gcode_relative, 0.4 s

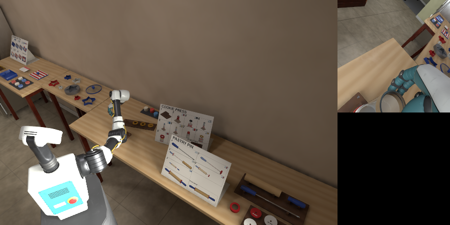R 604 -385 226, 1 0 -100, 70 71 1, 44, tips 15 16 124, 24 75 125, 5 76 125, -10 40 63, -21 40 57. Base. Camera -851 -270 1380, 72 -27 -64, -40 -92 -6

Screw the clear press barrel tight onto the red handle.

G91 G1 X-0.1 Y-0.4 Z-3.4 A-0.3 B0.4 C-32.1 S29.4
M100 (thumb) -0.1 1.3 -0.3
M100 (index) -0.3 -1.0 -0.2
M100 (ring) 0.1 0.0 -2.6
M100 (little) 0.5 1.0 -2.7
